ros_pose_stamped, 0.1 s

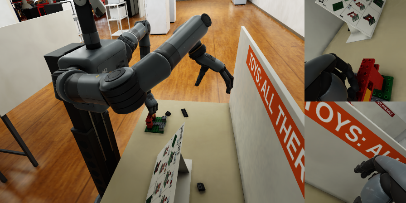R 537 48 1237, 0 0 -100, 100 0 0, 96, tips 17 -13 122, 29 106 123, 6 107 125, -18 107 121. L 147 268 855, 1 -2 -100, -82 57 -2, 0, tips 14 -42 104, 24 -47 105, 6 -44 68, -13 -40 60. Base. Camera 590 -631 1606, -36 76 -55, 92 37 -9
right_pose: {position: {x: 0.5370, y: 0.0484, z: 1.2373}, orientation: {x: -0.707, y: -0.707, z: 0.000, w: 0.001}}
right_gripper: {position: 0.0960}
right_thumb: {thumb_x: 0.0168, thumb_y: -0.0127, thumb_z: 0.1219}
right_index: {index_x: 0.0291, index_y: 0.1060, index_z: 0.1235}
right_middle: {middle_x: 0.0056, middle_y: 0.1070, middle_z: 0.1246}
right_ring: {ring_x: -0.0180, ring_y: 0.1068, ring_z: 0.1211}
left_pose: {position: {x: 0.1472, y: 0.2679, z: 0.8547}, orientation: {x: 0.466, y: -0.885, z: 0.010, w: 0.002}}
left_gripper: {position: 0.0000}
left_thumb: {thumb_x: 0.0143, thumb_y: -0.0423, thumb_z: 0.1039}
left_index: {index_x: 0.0240, index_y: -0.0468, index_z: 0.1050}
left_middle: {middle_x: 0.0056, middle_y: -0.0440, middle_z: 0.0683}
left_ring: {ring_x: -0.0133, ring_y: -0.0404, ring_z: 0.0602}
base: {forward: 0.0000, left: 0.0000, turn_left: 0.000}

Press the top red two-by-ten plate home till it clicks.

right_pose: {position: {x: 0.5369, y: 0.0505, z: 1.2380}, orientation: {x: -0.707, y: -0.707, z: 0.000, w: 0.000}}
left_pose: {position: {x: 0.1421, y: 0.2734, z: 0.8430}, orientation: {x: 0.466, y: -0.885, z: 0.001, w: 0.003}}
left_thumb: {thumb_x: 0.0199, thumb_y: -0.0539, thumb_z: 0.0992}
left_index: {index_x: 0.0232, index_y: -0.0359, index_z: 0.0988}
left_middle: {middle_x: 0.0056, middle_y: -0.0440, middle_z: 0.0653}
left_ring: {ring_x: -0.0132, ring_y: -0.0409, ring_z: 0.0581}
base: {forward: -0.0001, left: 0.0000, turn_left: 0.000}
